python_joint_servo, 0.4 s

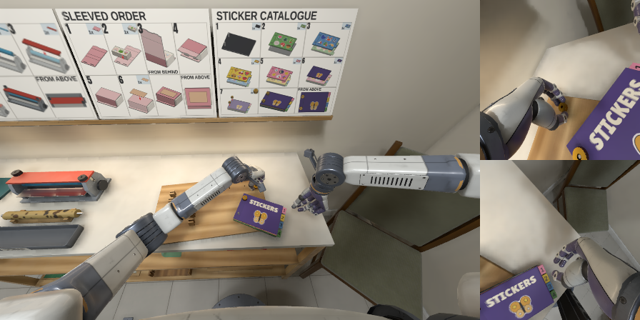R joints 97 60 -121 122 78 -69 146, 415 -231 76, -8 57 -82, 11 -81 -57, 13, tips 15 33 124, 24 61 125, 6 61 125, -10 40 66, -21 39 59. L joints 41 8 -57 86 31 -64 12, 551 -93 25, 2 -3 -100, -70 71 -4, 20, tips 15 -30 124, 23 -65 125, 6 -64 124, -10 -40 65, -21 -39 59. Torso joints 729. Base. Head -3 45. Camera 130 -3 622, 70 -3 -71, -4 -100 0
right.servo_j([1.694, 1.055, -2.106, 2.131, 1.367, -1.208, 2.543])
right.gripper.move(0.013)
right.move_thumb(0.015, 0.033, 0.124)
right.move_index(0.024, 0.061, 0.125)
right.move_middle(0.006, 0.061, 0.125)
right.move_ring(-0.010, 0.040, 0.066)
right.move_little(-0.021, 0.039, 0.059)
left.servo_j([0.721, 0.137, -0.995, 1.496, 0.538, -1.123, 0.214])
left.gripper.move(0.020)
left.move_thumb(0.015, -0.030, 0.124)
left.move_index(0.023, -0.065, 0.125)
left.move_middle(0.006, -0.064, 0.124)
left.move_ring(-0.010, -0.040, 0.065)
left.move_little(-0.021, -0.039, 0.059)
torso.move(0.729)
base.move(0.000, 0.000, 0.000)
head.move(-0.044, 0.794)

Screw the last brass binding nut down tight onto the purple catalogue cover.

right.move_index(0.024, 0.062, 0.126)
right.move_middle(0.006, 0.062, 0.125)
left.servo_j([0.718, 0.138, -0.995, 1.493, 0.535, -1.116, 0.214])
left.gripper.move(0.000)
left.move_thumb(0.018, -0.059, 0.112)
left.move_index(0.021, -0.049, 0.119)
left.move_middle(0.005, -0.049, 0.118)
left.move_ring(-0.010, -0.040, 0.061)
left.move_little(-0.020, -0.040, 0.055)
